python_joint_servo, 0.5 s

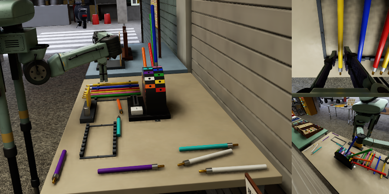R joints -18 101 -91 88 -79 90 106, 489 496 858, 0 -1 -100, -1 -100 1, 22. Torso joints 617. Base. Camera 587 -1487 1351, 7 95 -30, 100 -9 -4
arm.servo_j([-0.313, 1.754, -1.588, 1.532, -1.385, 1.571, 1.855])
arm.gripper.move(0.022)
torso.move(0.617)
base.move(0.000, 0.000, 0.000)

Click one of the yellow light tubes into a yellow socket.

arm.servo_j([-0.301, 1.739, -1.595, 1.547, -1.400, 1.548, 1.854])
